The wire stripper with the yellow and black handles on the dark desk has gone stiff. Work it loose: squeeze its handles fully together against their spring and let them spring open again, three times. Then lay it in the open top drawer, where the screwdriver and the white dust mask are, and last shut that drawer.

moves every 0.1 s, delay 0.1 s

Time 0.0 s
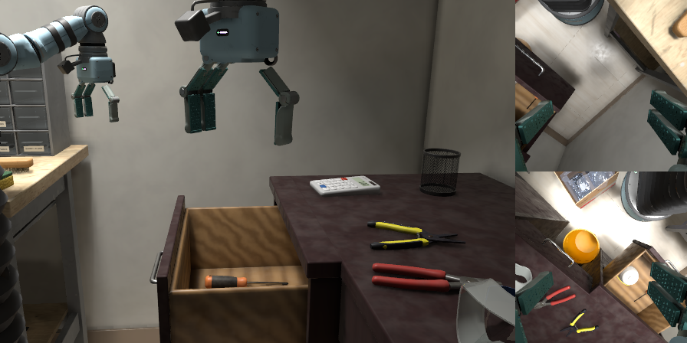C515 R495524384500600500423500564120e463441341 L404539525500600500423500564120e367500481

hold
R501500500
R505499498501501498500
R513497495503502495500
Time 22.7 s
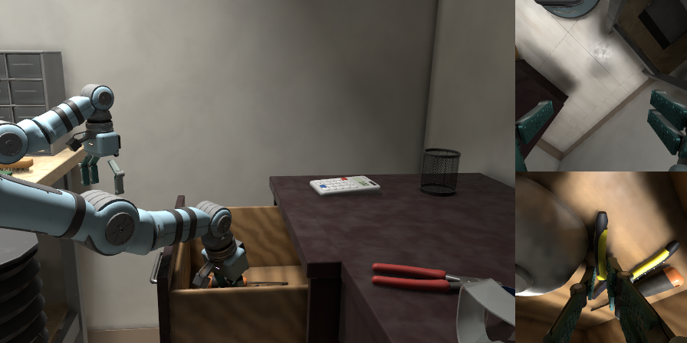C515 R491630475521592534423494563028e443561409 L404583525500600500423500564120e367545481

hold
R500492500
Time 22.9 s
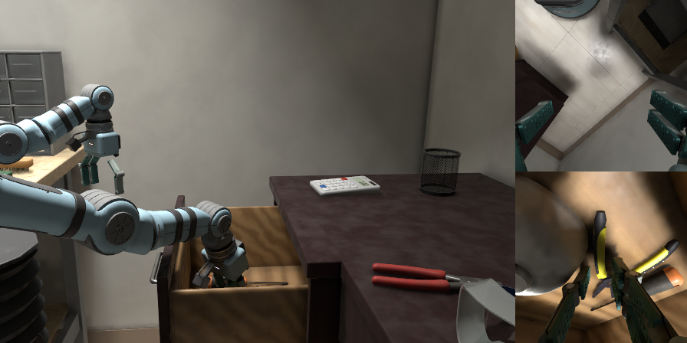C515 R491630475521592534423494563030e443561409 L404583525500600500423500564120e367545481

R500479500
R499465500500500500495
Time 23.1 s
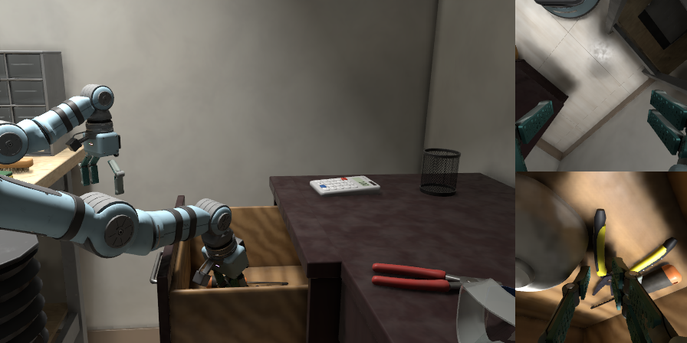C515 R491626475521591535423494563030e442563408 L404583525500600500423500564120e367545481

R498454500501499499500
R498447501503497497492
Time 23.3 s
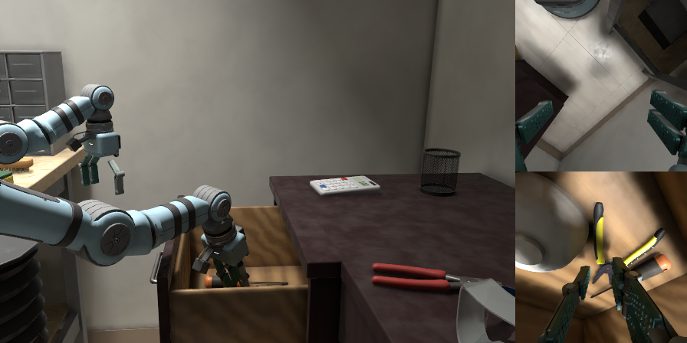C515 R491616475522591535422494563025e441566407 L404583525500600500423500564120e367545481

R497445504505494494500
R495448505508492492497
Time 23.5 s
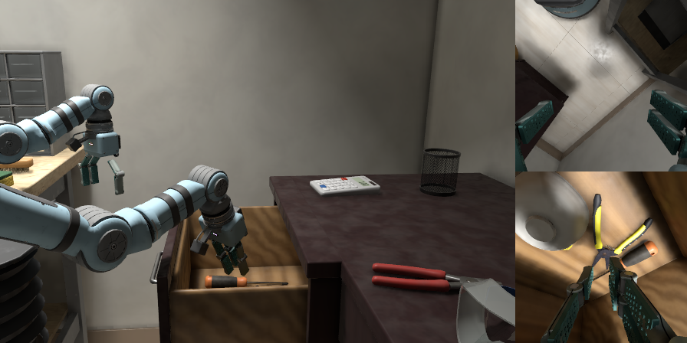C515 R490605475524589540420495560022e440567407 L404583525500600500423500564120e367545481

R495453506510491491500
R495458506511490491500
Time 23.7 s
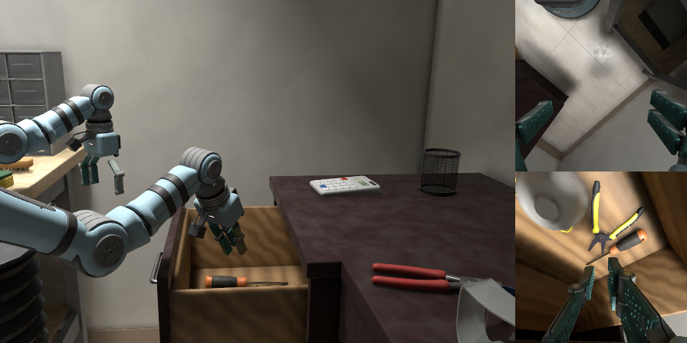C515 R489594476527584547416496554019e439569406 L404583525500600500423500564120e367545481

R495460506512489491500
R494462503513489491495
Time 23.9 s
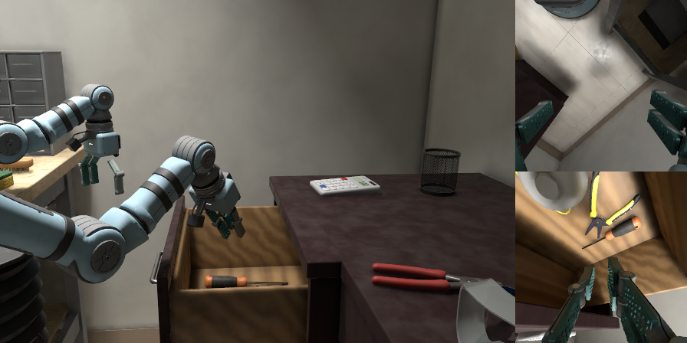C515 R488586477528578556412498547019e438571404 L404583525500600500423500564120e367545481

R491465499513489492500
R487472491513489493500
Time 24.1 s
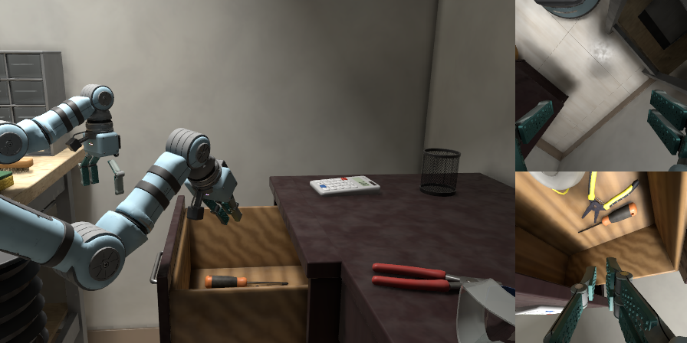C515 R486578477528570565408499540014e438573402 L404583525500600500423500564120e367545481

R483479483513489494500
R478488474513490496496
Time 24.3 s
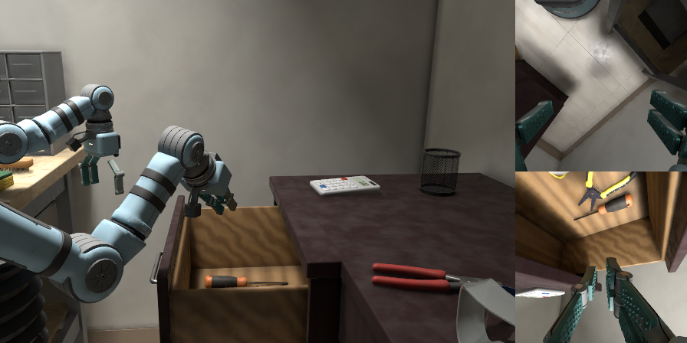C515 R483574474526562573406501533014e439577397 L404583525500600500423500564120e367545481

R472496466512491497500
R468500460512490497500
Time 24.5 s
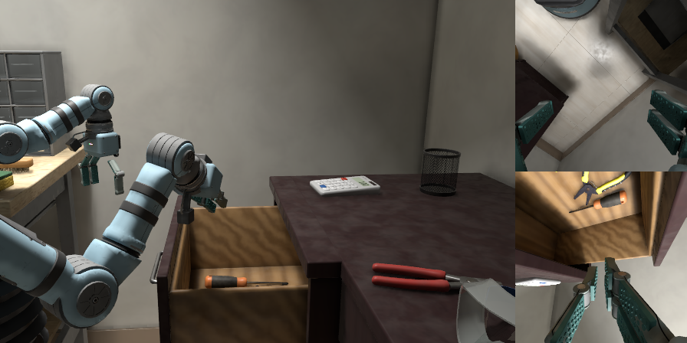C515 R477572467524555580404501528010e438584387 L404583525500600500423500564120e367544481

R467502458512490497500
R466503456512490498497
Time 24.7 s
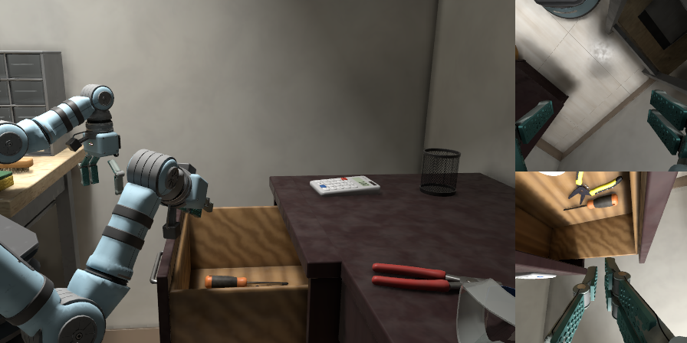C515 R470573458520547586402501522010e437589373 L404583525500600500423500564120e367544481

R467503457512490499500
R468503459511489500495
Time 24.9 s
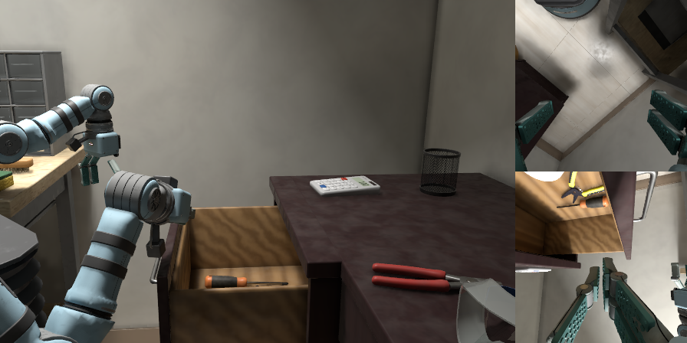C515 R463573449515539591401501516004e438590355 L404583525500600500423500564120e367544481

R470502462511490500500
R474505468510494500500
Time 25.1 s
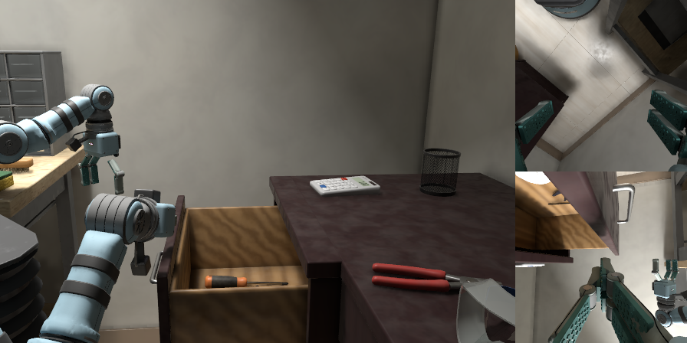C515 R457573441509532594400501509000e439586336 L404583525500600500423500564120e367544481

R480511477508499500500
R487518485506505500500
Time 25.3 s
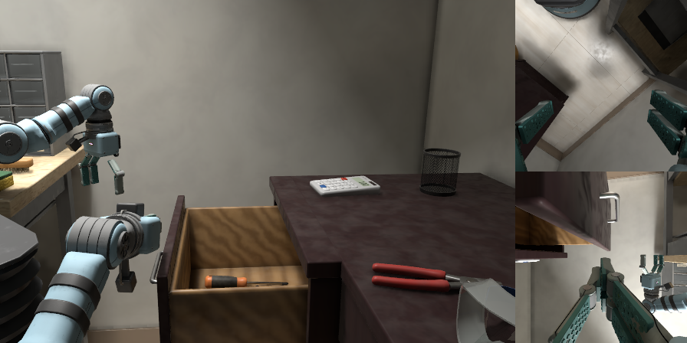C515 R453576435508526596400501508000e436582325 L404583525500600500423500564120e367544481

R493523493505511500500
R497526497504515499500
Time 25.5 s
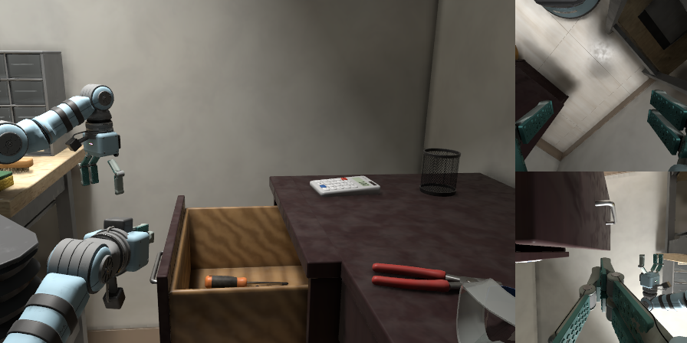C515 R451580434515522596401500515000e426586323 L404583525500600500423500564120e367545481

R498527499503516499500
R499526499502515500500
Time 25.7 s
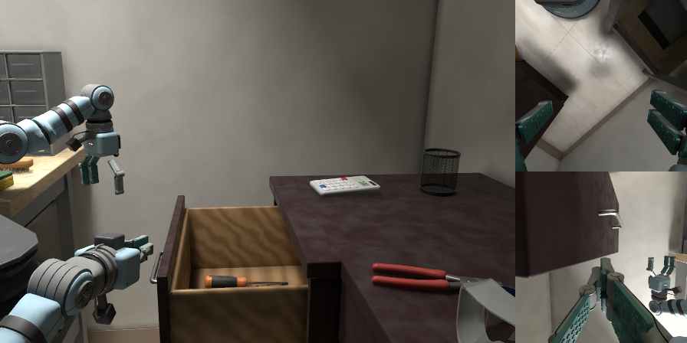C515 R451586433527519594404500527000e410591327 L404583525500600500423500564120e367545481

R501522500501512500500
R505517500500510500500
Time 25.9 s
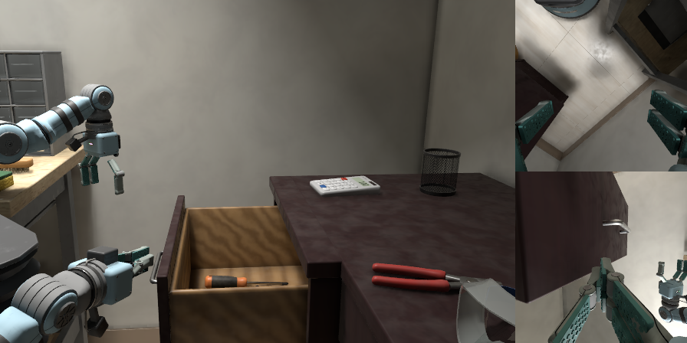C515 R451591433535518592407500536000e399593331 L404583525500600500423500564120e367545481

R511511501500506500500
R515506501500503500500
